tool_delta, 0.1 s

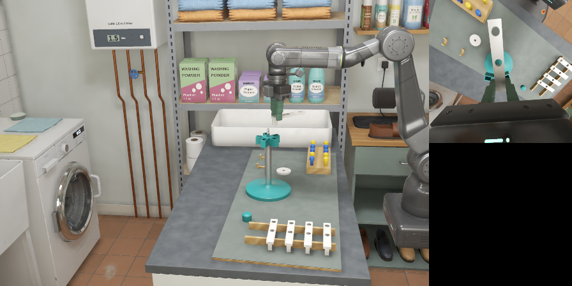R 200 515 1596, 0 100 -1, 43 0 -90, 21. Base. Camera 819, -1 36 93, 100 4 0

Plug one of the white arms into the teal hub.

R510488526500500504479 B500500500
